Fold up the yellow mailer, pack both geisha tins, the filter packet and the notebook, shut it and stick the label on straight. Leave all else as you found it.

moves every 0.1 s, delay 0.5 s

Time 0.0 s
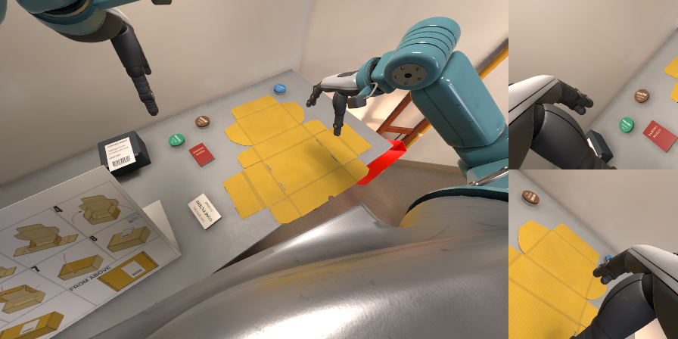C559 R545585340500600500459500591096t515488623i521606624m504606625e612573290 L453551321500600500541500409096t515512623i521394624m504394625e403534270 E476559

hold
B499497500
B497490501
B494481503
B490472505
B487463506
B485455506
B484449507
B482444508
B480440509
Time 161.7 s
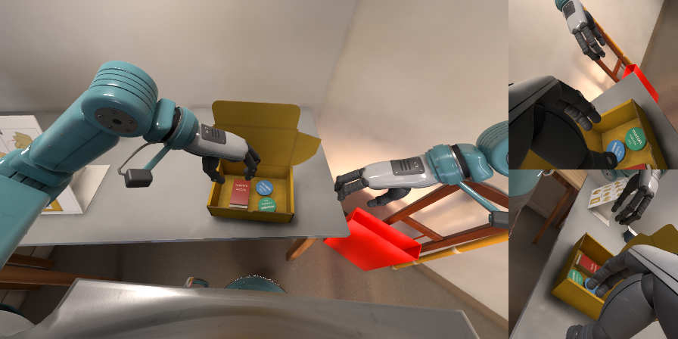C555 R556592293490599502404489524052t515514624i521580625m504580625e630563237 L489582301507600501402507480041t515481624i521425625m504425625e399570291 E504555

hold
hold
hold
hold
hold
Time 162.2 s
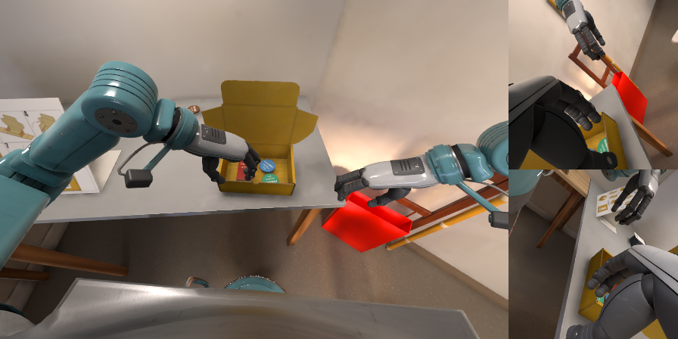C555 R556592293490599503404489524052t515514624i521580625m504580625e630563237 L489582301507600502402507480041t515481624i521425625m504425625e399570291 E504555

hold
hold
R491506515501499499500t500501500i500499500m500499500 L500489516500490500500t500499500m500501500
R481513531503497499500t500505500i500495500m500495500 L501478533500480500500t500496500i500504500m500505500
R476516539504496499500 L502473542500477500500
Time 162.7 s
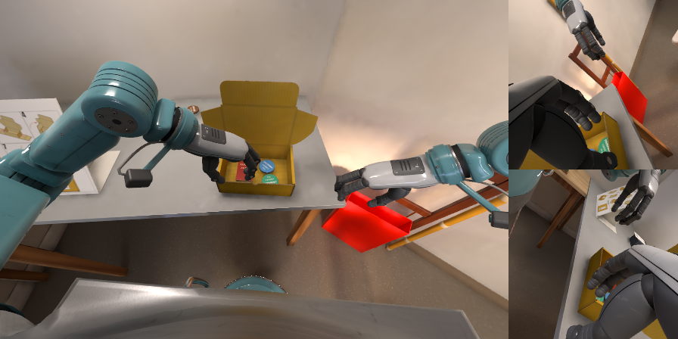C555 R556592293490599502404489524052t515514624i521580625m504580625e630563236 L489582301507600501402507480041t515481624i521425625m504425625e399570290 E504555

R476516538504496498500i500495500m500495500 L501473541500477500500t500496500i500504500
R477515537504496498500t500504500i500495500m500495500 L501472539501476500500t500497500i500501500m500501500
R477515537504497498500i500495500m500496500 L501473539501476500500t500500501i500501500
R477515537504497498500t500504500 L502473540501476500500t500498500i500502500m500501500
R477515537504497498500t500502500 L502474540501476500500t501493498i500506499m500503499
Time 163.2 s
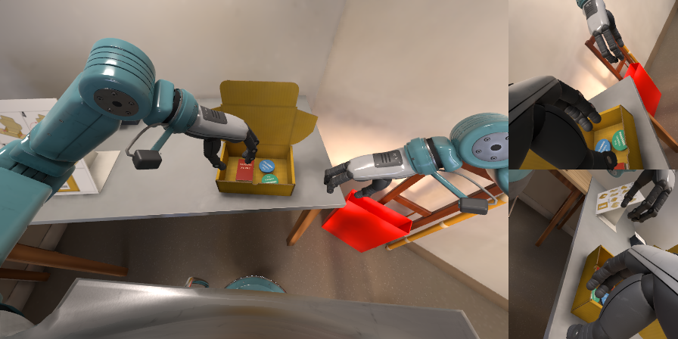C555 R550596304491599505403490521045t515517624i521577625m504576625e622573248 L489575312506600502409507458035t515479624i521428625m504429625e402565295 E504555

R477516537504497499500t500507499i500496499m500497499 L504477541501475500500t500499500i500501500m500500501
R479515535504497499500t499500500i500499500m500499500 L506482542501474500500i500499500m500499500
R487509522503498499500t499500500i500501500 L508490542501474500500i500497501
R496503508m500501500 L511497541501474500500
Rt500499500m500501500 L513502539501474500500
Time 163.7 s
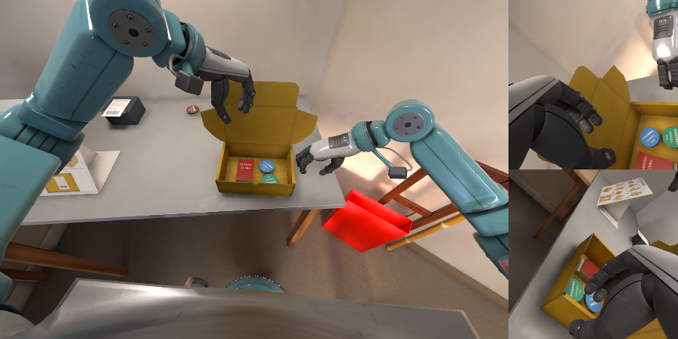C555 R537605324494599511401493513035t516522624i521571625m504571625e606581267 L490560334504600505436507423029t515475624i521431625m504431625e412554304 E504555

L513504536501475500500
R500500500 L508504523501485500500
L503502509
L500501501501499500500
hold
